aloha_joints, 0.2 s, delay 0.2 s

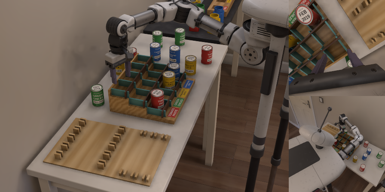R joints 1 105 -84 86 -75 97 -85, 643 380 157, -1 0 -100, 15 99 0, 64. Torso joints 594. Base. Camera -316 1442 1056, 51 -64 -57, -80 -60 -3
[0.025, 1.831, -1.472, 1.501, -1.307, 1.687, -1.485, 0.58, 0.594, 0.000, 0.000, 0.000]

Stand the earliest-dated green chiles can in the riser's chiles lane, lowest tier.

[-0.154, 1.789, -1.550, 1.058, -1.388, 1.696, -1.764, 0.58, 0.594, 0.000, 0.000, 0.000]
